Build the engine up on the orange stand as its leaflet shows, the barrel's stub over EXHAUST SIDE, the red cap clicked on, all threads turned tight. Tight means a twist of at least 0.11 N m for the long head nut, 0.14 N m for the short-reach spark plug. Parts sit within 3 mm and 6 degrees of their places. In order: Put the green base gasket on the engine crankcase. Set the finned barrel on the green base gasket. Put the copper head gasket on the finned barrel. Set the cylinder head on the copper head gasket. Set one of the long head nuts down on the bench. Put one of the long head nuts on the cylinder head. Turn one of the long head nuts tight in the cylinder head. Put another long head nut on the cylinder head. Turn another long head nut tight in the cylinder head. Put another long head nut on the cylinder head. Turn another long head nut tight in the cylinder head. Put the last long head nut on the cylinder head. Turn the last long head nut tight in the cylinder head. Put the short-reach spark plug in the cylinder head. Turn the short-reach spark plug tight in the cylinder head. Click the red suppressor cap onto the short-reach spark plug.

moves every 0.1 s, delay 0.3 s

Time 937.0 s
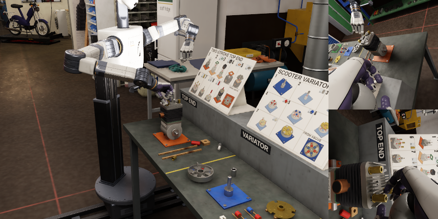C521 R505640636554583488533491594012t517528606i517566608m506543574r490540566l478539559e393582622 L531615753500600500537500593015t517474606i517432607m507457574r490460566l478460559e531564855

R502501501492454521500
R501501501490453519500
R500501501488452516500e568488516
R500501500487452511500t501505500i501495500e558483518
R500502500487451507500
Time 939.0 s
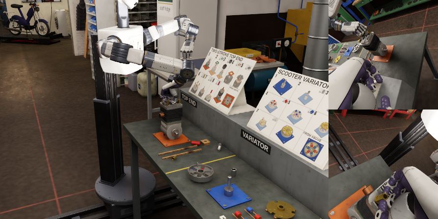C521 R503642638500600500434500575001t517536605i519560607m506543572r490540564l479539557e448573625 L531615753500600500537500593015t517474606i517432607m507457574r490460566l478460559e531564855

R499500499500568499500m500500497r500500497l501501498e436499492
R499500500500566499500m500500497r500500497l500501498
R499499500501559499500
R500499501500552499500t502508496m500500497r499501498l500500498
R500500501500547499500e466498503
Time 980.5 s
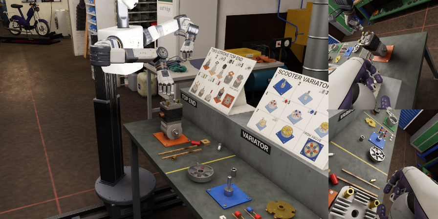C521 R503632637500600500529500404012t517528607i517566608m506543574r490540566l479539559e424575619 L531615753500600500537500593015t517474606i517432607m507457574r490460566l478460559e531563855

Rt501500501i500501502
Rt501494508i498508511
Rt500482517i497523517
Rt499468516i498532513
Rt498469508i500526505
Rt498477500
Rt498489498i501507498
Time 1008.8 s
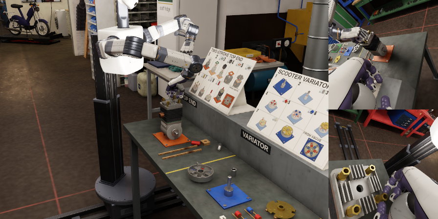C521 R512642657501600503405500533005t518532606i518562607m507543574r490540566l478539560e462568633 L531615753500600500537500593015t517474606i517432607m507457574r490460566l478460559e531563855

Rt500500499i500497498m500500499r500500499l501500499
Rt500504498i501493497m500500497r500500497l501500497
Rt501507496i502491496
R501499500500502500500t501506497m500500497r500500497l501500497
R502500499500520500500t501506498i502491496m500500497r500500497l501500497e494500496
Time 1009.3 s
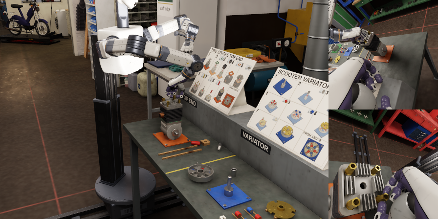C521 R512642657500600500402500522004t518533606i518561607m507543573r490540565l479539559e465567635 L531615753500600500537500593015t517474606i517432607m507457574r490460566l478460559e531563855

R502500499500544500500i501491496m500500497
R502500498500561500500m500500497r500500497l500500498e471504481
R502500498500567500500t500506497m500500497r500500497l500500498e459511475
R501500498500568500500m500500497l500500498
R501500499500568499500m500500497r500501498l500501498
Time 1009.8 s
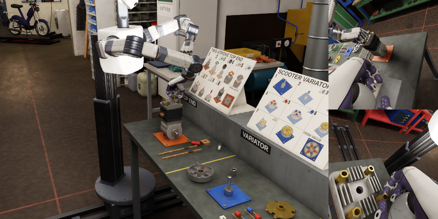C521 R512642657500600500416500554001t518536605i518559608m507543568r490540561l479539555e462568634 L531615753500600500537500593015t517474606i517432607m507457574r490460566l478460559e531563855

R500500499500568499500e441499480
R500500499500567499500m500501498e439500484
R500500499501561499500r499501499l500501499
R500500500501554499500
R500500500500549499500
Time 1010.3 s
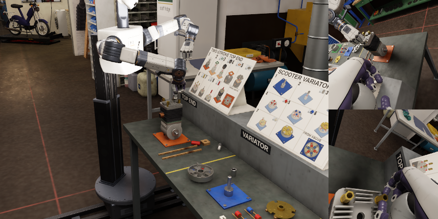C521 R512642656500600499513501599001t518535605i518559607m507543564r491541557l479540552e439571622 L531615753500600500537500593015t517474606i517432607m507457574r490460566l478460559e531563855

R500500501500543500500t501508496m500501499r500501499l500501499e478483501
R500500501500537500500
R500500501500533500500e492490502
R500500502500532500500e490502499
R500500502499534500500e493514497
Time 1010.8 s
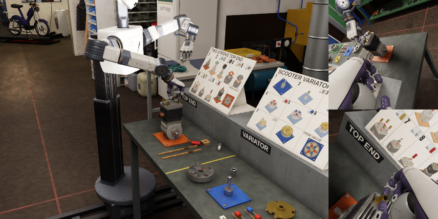C521 R512642656500600500583500556002t517534605i518558607m507545563r490542556l478542551e420568620 L530615753500600500537500593015t517474606i517432607m507457574r490460566l478460559e531563855

R500500502499536500500e498519497
R500500502499537500500e504523497
R500500502499540500500e513520498
R501500503499547501500
R501500503499553501500
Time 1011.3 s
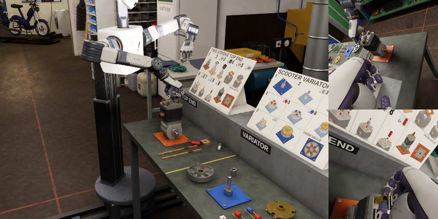C521 R511642655500600501600500502002t516535605i518558607m507545562r490542556l478542551e416570619 L530615753500600500537500593015t517474606i517432607m507457574r490460566l478460559e531563855

R501500503499559500500
R501500503499564500500e566496513
R502500503499567501500
R503500503499567502500e568496524
R503500504499568502500e562480529
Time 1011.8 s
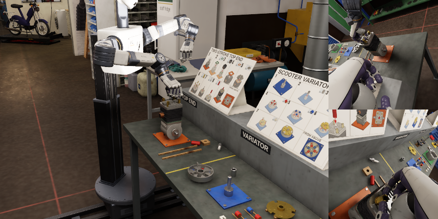C521 R511642656501600501568500427002t516535605i518558608m507545562r490542556l478542551e429575620 L530615753500600500537500593015t517474606i517432607m507457574r490460566l478460559e531563855

R503500503499565502500t504508497r500501500e553469532
R503499503499550502500e536471526
R503499502499532501500
R503499501500520501500e512495509
R503499500500516501500e510495508
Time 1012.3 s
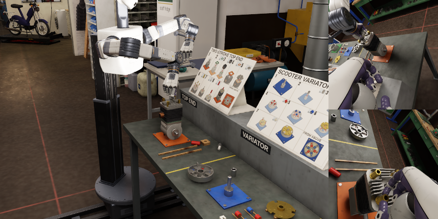C521 R510642657501600501466501406002t517535605i518559608m507545562r490543556l478542551e457568630 L530615753500600500537500593015t517474606i517432607m507457574r490460566l478460559e531563855

R503499500500515501500e509490509
R503499500500515501500
R503500502500514501500e512474518
R503500501500515501500e517453533
R503499500500506500500t500504498i501493497e514454532
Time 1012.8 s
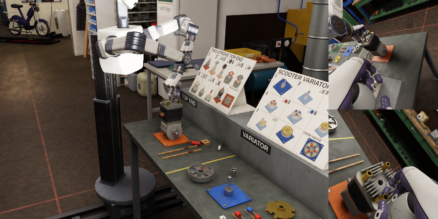C521 R511642657500600500437500422002t518536605i518560608m507545562r490543556l478542551e464563636 L530615753500600500537500593015t517474606i517432607m507457574r490460566l478460559e531563855

R502499499500479500500t499501500i500498500e498484506
R502499498500451501500t500498500i500501500e481507480
R501500497500436501500t500496501i500503499e469519467
R501500498500432500500t500494501i499505499m500500501r500500501l500500501e460523464
R500500499500432500500t500494501m500499505r500498504l500498504e451522464
